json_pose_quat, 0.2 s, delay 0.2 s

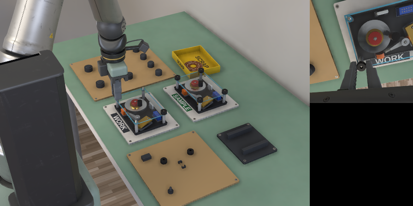R 269 -309 861, 0 0 -100, -99 14 0, 17. Base. Camera -770 94 1657, 71 -36 -60, -46 -89 -2
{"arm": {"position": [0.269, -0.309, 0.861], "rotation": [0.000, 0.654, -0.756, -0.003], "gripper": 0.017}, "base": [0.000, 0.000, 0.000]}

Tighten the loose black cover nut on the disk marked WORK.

{"arm": {"position": [0.268, -0.308, 0.860], "rotation": [0.003, 0.227, -0.974, -0.001], "gripper": 0.012}}
